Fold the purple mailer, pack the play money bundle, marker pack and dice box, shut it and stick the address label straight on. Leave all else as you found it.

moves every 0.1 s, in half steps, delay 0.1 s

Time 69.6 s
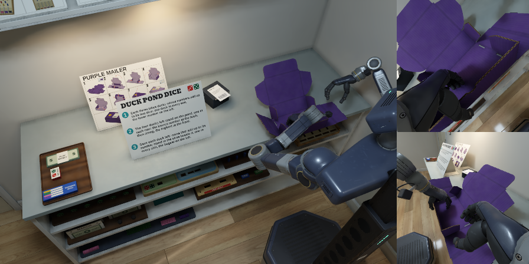C551 R667786536478584451409500541050t515514624i521579626m504579626r487579621l473582609e733784495 L623817512502599490515489402064t515493624i521414626m504414625r487413621l472411609e563791451

Li501498500
R498502501498504501500t500496500i500504500m500504500r500504500l500504500 Lt501500500
R489506508489516513500t500488500i500512500m500513500r500513500l500512498
R477512517478530526500t500480500i500520500m500520500r500517500l500517495
R472516520473538533500t501480499i500519499m500520499r500517500l499515494 Lt500499500
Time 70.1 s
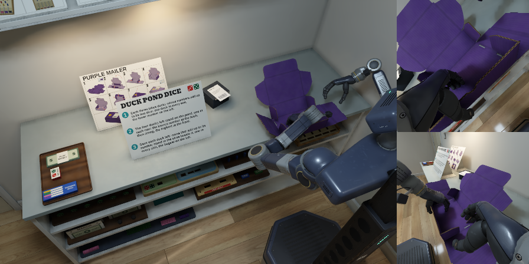C551 R665786538468580449413497549067t514506624i521588626m504588626r487589622l473591608e732786494 L623817512502599490515489402065t515493624i521414626m504414625r487413621l472411609e563791451

R470518521473538533500l499509496
R469516519474538532500t500495499i500504499m500505500r500507500l500503499 Li500498499m500498500
R468516517474538532500l500501499e480554452
R470518516474538535500e478554448 Li500497500
R469518515474538535500 Lm499498501
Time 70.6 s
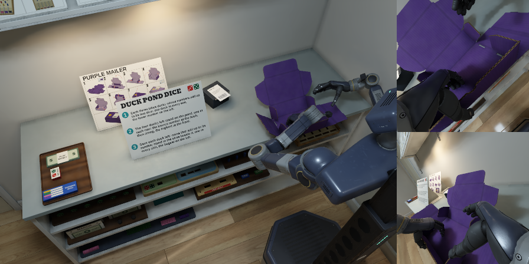C551 R655790544429550451439490578096t515490623i521604625m504604625r487604622l472602603e727800483 L623817512502599489515489402064t515493624i521414625m504414625r487413621l472411609e563791451

R470518516473540533500l500499501
R469516515475536530500
R480510509486522519500l500499501 Lm500498501
Rl500501500
R499500498 Lt499499500
